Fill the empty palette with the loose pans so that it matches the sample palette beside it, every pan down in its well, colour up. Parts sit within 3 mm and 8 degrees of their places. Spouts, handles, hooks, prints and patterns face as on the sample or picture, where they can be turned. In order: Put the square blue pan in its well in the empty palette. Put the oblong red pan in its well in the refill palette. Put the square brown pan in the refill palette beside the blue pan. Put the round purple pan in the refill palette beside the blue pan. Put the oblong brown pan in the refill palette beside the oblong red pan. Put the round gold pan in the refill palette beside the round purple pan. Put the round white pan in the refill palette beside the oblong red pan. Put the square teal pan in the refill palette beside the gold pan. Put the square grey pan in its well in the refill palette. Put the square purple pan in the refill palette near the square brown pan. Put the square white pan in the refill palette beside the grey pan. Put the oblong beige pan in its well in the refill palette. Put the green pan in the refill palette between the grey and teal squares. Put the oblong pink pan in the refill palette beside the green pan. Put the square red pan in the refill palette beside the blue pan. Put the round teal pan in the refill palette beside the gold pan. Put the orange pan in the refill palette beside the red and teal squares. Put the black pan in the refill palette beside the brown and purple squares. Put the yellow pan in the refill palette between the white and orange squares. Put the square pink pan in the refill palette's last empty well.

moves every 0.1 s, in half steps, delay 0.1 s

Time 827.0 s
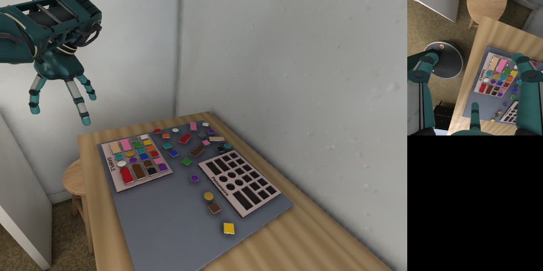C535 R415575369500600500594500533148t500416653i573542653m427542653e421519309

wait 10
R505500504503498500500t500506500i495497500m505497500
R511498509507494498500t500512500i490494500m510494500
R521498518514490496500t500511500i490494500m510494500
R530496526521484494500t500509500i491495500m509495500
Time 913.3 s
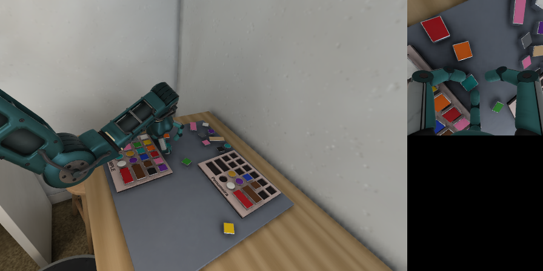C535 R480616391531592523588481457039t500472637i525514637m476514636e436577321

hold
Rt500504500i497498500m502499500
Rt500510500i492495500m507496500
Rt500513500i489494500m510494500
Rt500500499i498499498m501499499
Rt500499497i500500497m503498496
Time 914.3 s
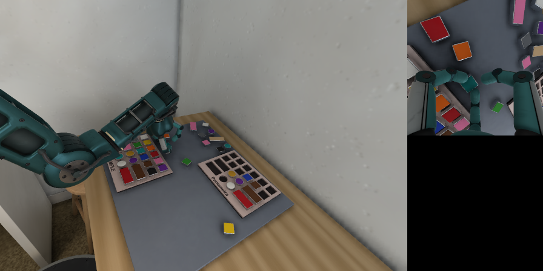C535 R480616391531592523588481457029t500476636i518510635m480512636e436577321

R500486500
R500476500
R500472500
R506476498500506500500
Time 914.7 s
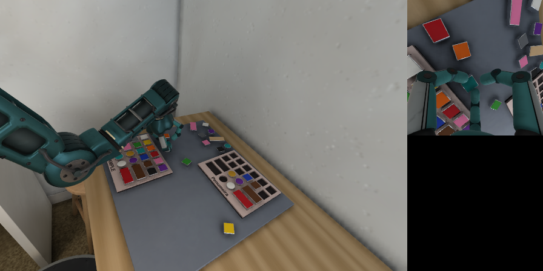C535 R480614391531592523588481457027t500477637i516509635m479512637e437577322

R514484495500516500500
R527490489500526500500
R541494484500534500500
R551496478499540498500
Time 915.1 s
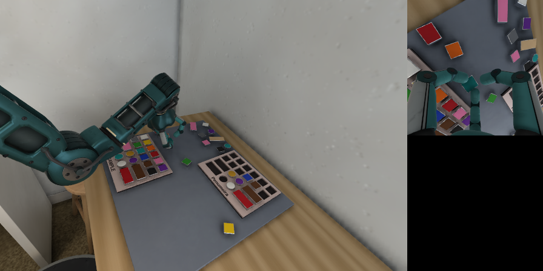C535 R483610389533592520583481448027t500477637i516509635m479512637e438576322

R557498476499540498500
R559500475500540500500
R559500475500540500500
R560500474502540499500
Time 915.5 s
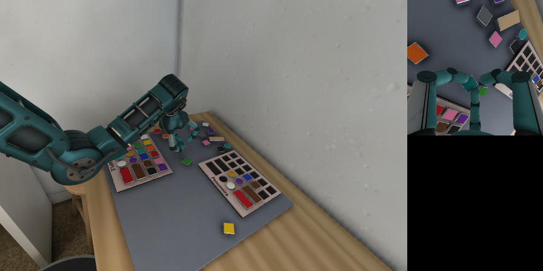C535 R495609384538592509565481426027t500477637i516509635m479512637e441575322

R560500474500540497500
R559500475499540498500
R559500475500540500500
R562500475500540500500
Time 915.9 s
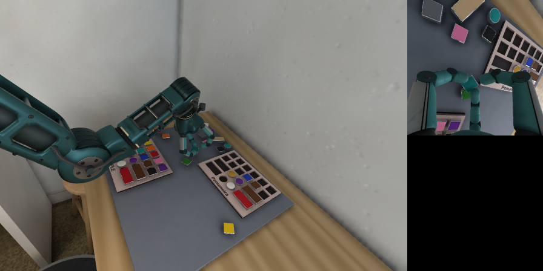C535 R508609378539592497540480410027t500477637i516509635m479512637e445573323

R562500475500540500500
R560498476500538497500
R559498475500538497500
R560500474500540500500
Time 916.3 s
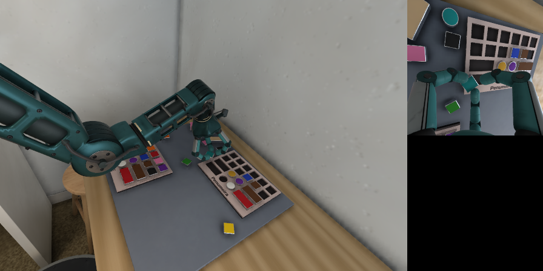C535 R521609373536592486512480403027t500477637i516509635m479512637e452570324

R560500474500540500500t500503499m505497497
R560500474499540498500
R560498476499540498500
R556498477502540499500
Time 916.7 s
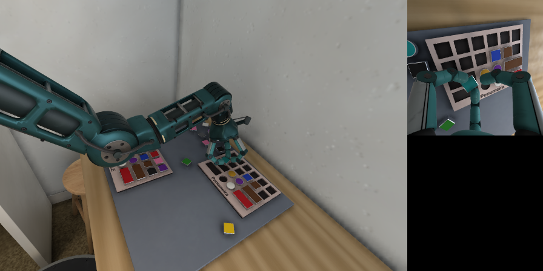C535 R534610366530592475483480404027t500477637i516509635m479512637e460564326

R547498482502536499500
R533498487500528500500
R521500491499520498500
R509512495
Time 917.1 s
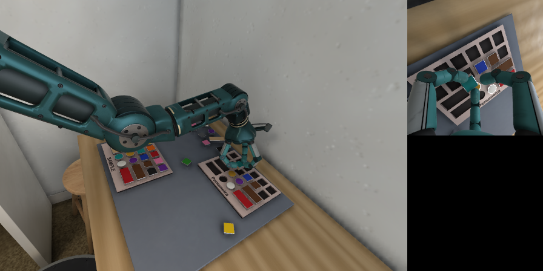C535 R543609362522592469458480411027t500477637i516509635m479512637e468556329

R502520499
R498518501502500499500
R498512501
R500504500
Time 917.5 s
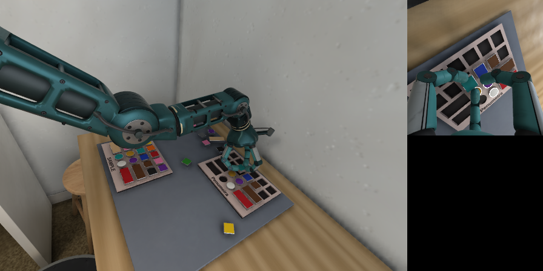C535 R545612362522592467454480413027t500477637i516509635m479512637e468555329

hold
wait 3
R500502500500498500500
R498504501502494499500
R498506501
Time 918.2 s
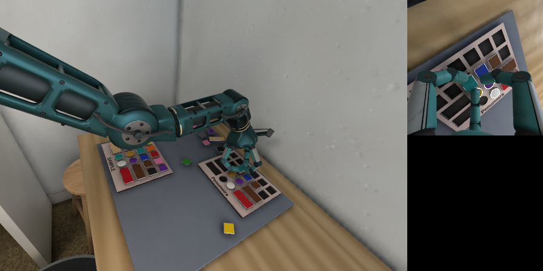C535 R545613362522592468454481413027t500477637i516509635m479512637e468555329

R500508500
hold
hold
R500502500
